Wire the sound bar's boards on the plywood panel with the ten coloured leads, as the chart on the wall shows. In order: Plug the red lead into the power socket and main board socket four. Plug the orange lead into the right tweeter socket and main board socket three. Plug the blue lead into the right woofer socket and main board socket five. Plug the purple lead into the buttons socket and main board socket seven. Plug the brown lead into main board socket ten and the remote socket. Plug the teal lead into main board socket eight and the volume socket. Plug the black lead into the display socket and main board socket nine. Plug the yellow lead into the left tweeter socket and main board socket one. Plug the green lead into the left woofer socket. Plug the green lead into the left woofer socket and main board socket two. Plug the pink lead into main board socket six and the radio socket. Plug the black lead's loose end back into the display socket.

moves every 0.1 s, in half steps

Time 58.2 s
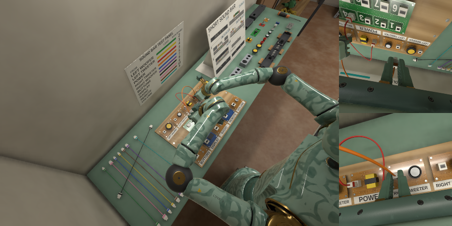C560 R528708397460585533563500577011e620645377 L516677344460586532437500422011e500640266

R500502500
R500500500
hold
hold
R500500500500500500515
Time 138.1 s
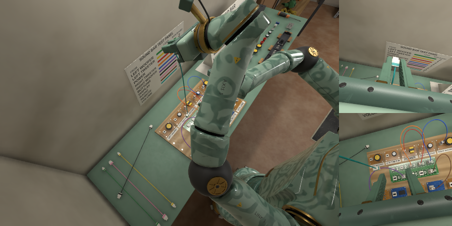C560 R529648348461587531563500578044e615607362 L495573348434553552562500578017e518589264

L551494551
L544496543
L531498530
L515498515
hold
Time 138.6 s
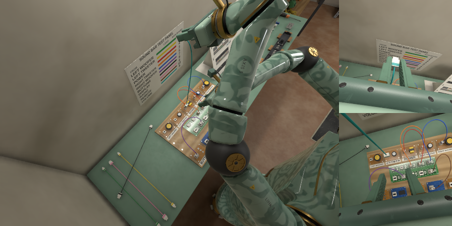C560 R529648348461587531563500578044e615607362 L505573358434553553562500578017e527587273

L502498498
L502498498
hold
hold
hold
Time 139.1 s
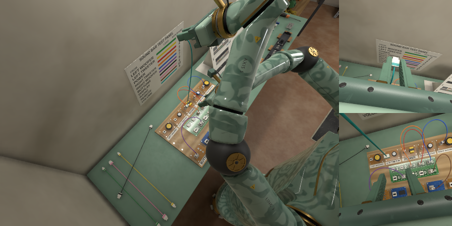C560 R529648348461587531563500578044e615607362 L505573358434553553562500578017e527587273

hold
hold
hold
hold
hold
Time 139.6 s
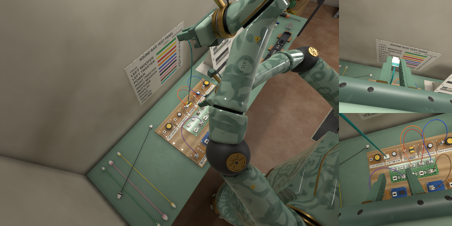C560 R529648348461587531563500578044e615607362 L505573358434553553562500578017e527587273

hold
hold
hold
hold
R494510499
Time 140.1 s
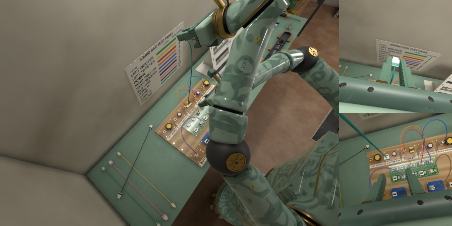C560 R529648348461587531563500578044e615607362 L505573358434553553562500578017e527587273

R484522499502500502500
R467542502503500505500
R455558503505500507500
R452562507505500507500
R455556512
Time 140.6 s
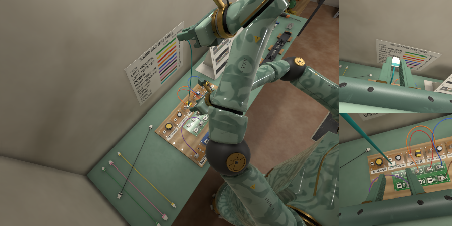C560 R519661349458584534563500578044e609616360 L505573358434553553562500578017e527587273

R462542515
R472528517502500502500
R483514513
R493504507
hold
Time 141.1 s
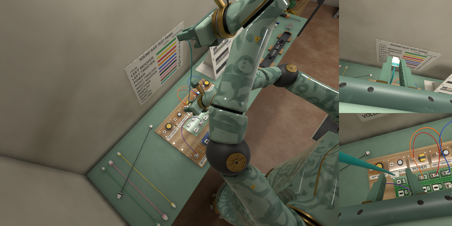C560 R514667352457584535563500578044e605622357 L505573358434553553562500578017e527587273

R500498498
R500500498500500500460
R500500500500500500460
R500498500500500500477
hold
R502498498
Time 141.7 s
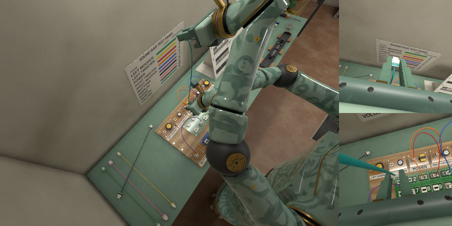C560 R513667352457584534563500578017e605622357 L505573358434553553562500578017e527587273

hold
hold
hold
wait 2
R500504500e500518502 L500504500
R500520500e496544507 L500520502e492528511
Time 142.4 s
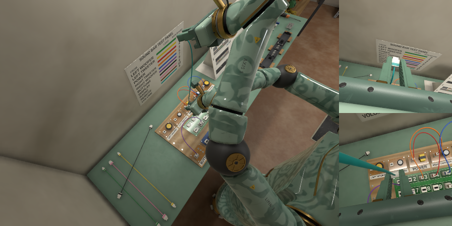C560 R513667352457584534563500578017e605623357 L505573358434553553562500578017e527588273

R500540500e493566513 L497540504e484554519
R498552502e491576517 L495554505498500498500e479568522
R498552502e491574517 L498552502e480566520
R502544498500500500500e491568517 L503544496500500500500e482560519
R504530499e493556517 L505528493e489546516
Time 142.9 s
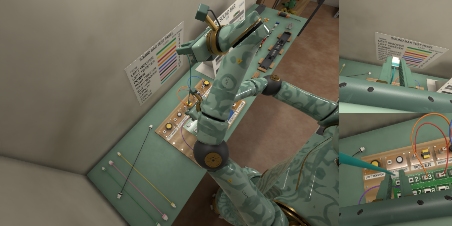C560 R513681352457584534563500578017e603642361 L504587358434554553563500578017e522604278

R502512498e494538511 L507510493e496526509
R502498498e497516504 L507498495e501508504
L505494495502500502500
hold
L498502500500500500500
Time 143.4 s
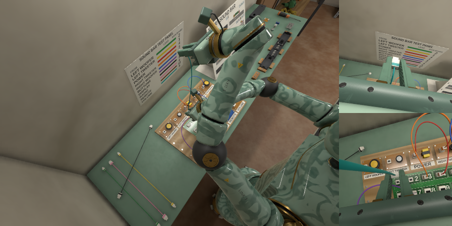C560 R514681352457584534563500578017e602646362 L505587357434552553563500578017e521607279

hold
hold
L504498499
hold
L502502500500498498500
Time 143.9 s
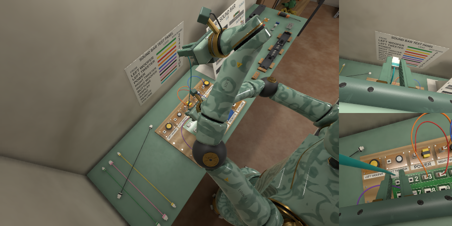C560 R514681352457584534563500578017e602646362 L505587358434553553562500578017e521607279

L504514501508494491500
R504498501 L507532504516488481500
R517496509 L513562507529476465500
R532496523 L518586512540466451500
R554494537 L524602515548460442500
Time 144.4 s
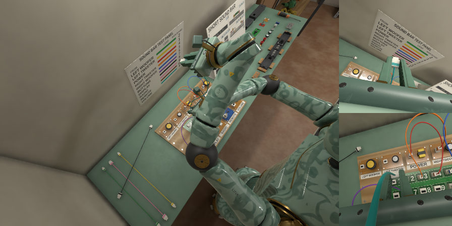C560 R518681356457584534563500578017e605646365 L508602360439558555541464584017e517613279

R570492546 L526608515551456439500
R577490552498500498500 L526610515553456437500
R581490553 L526610515554456435500
R579490554 L526606511549454438500
R581490555 L529604510546448440500
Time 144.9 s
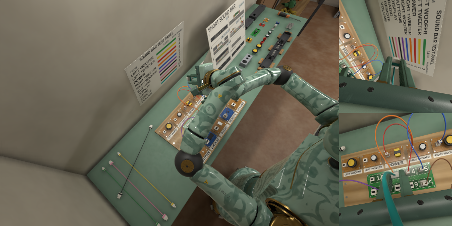C560 R538678369457584534563501578017e624647379 L514631364450561561477423559017e508630277

R581488555498500498500 L533598507540440443500
R581490553499502496500 L534594503534436443500
R579490554 L537592499530434443500
R577490554498500498500 L537588499529434445500
R579490552 L537588499527432444500
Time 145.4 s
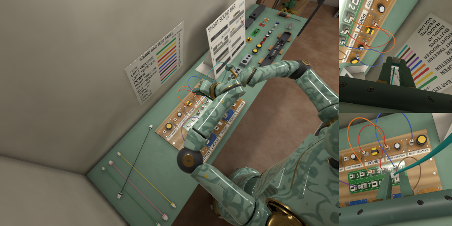C560 R559676383459585532563500578017e646646387 L523655365450570551420440504017e510640280

R577490552498500498500 L537590499527432444500
R569500544 L537590497527430444500e515540517
R558508536 L536590495527430446500
R539514522 L536586491523434454500
R518514510 L538584485518438461500
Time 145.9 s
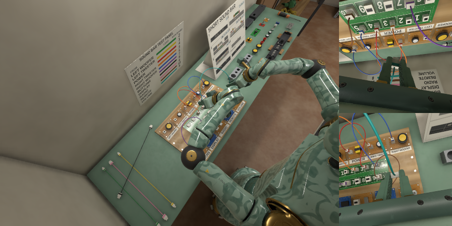C560 R574677393460586532563500578017e664648388 L533679364457581540419485443017e514649285

R506510501 L539582479512446470500
L536580474507456477500
L534572474505472485500
L529564477502486492500
L522550484
